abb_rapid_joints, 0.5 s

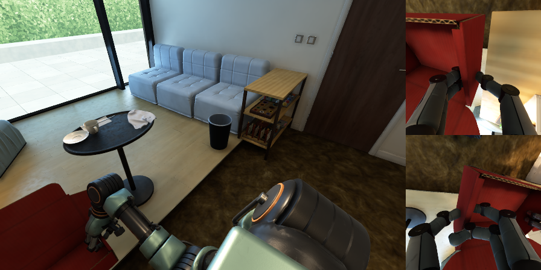R joints 21 -9 92 12 -104 -97, 544 -106 923, 13 35 -93, -25 92 31, 1, tips 0 -30 139, 12 -2 136, -12 -22 97. L joints 20 -9 91 11 -93 -90, 578 104 919, 28 -34 -90, 11 94 -32, 4, tips 0 11 145, 12 -10 147, -12 -11 146. Torso joints 784. Base. Head -54 36. Camera 105 -75 1562, 47 -66 -59, -81 -58 0
T_ROB_R: MoveAbsJ [20.6,-9.0,92.3,11.6,-104.1,-96.8], vmax, fine, tool0;
T_ROB_R: g_MoveTo 0.6;
T_ROB_R: Set_thumb [0.0,-29.9,138.7];
T_ROB_R: Set_index [11.5,-1.9,136.4];
T_ROB_R: Set_middle [-11.5,-22.4,96.9];
T_ROB_L: MoveAbsJ [19.7,-8.7,91.3,11.1,-93.3,-89.8], vmax, fine, tool0;
T_ROB_L: g_MoveTo 4.3;
T_ROB_L: Set_thumb [0.0,11.0,144.9];
T_ROB_L: Set_index [11.5,-9.7,146.5];
T_ROB_L: Set_middle [-11.5,-11.2,146.2];
Set_torso [784.2];
Set_base [0.0,0.0,0.0];
Set_head [-54.3,35.6];

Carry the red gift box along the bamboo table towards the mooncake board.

T_ROB_R: MoveAbsJ [20.7,-8.9,92.3,11.9,-104.3,-97.0], vmax, fine, tool0;
T_ROB_R: g_MoveTo 0.0;
T_ROB_R: Set_thumb [0.0,-24.9,137.9];
T_ROB_R: Set_index [11.5,-16.9,123.9];
T_ROB_R: Set_middle [-11.5,-22.8,96.0];
T_ROB_L: MoveAbsJ [19.6,-8.4,91.3,11.6,-93.2,-89.8], vmax, fine, tool0;
T_ROB_L: g_MoveTo 0.0;
T_ROB_L: Set_thumb [0.0,-8.6,135.3];
T_ROB_L: Set_index [11.5,6.6,138.8];
T_ROB_L: Set_middle [-11.5,8.7,135.8];
Set_base [0.5,-101.2,0.6];
